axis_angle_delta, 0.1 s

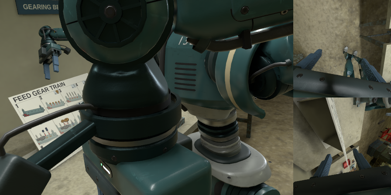R 407 -573 304, 7 64 -77, -55 67 50, 60. L 369 380 290, 0 0 -100, 19 -98 0, 110. Base. Camera 418 531 492, -36 -88 -30, -92 39 -6

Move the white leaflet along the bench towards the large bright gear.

right position: -0.1 0.6 -0.8; gripper: 4.0
left position: 0.0 0.0 0.0
base: 0.0 0.0 0.0
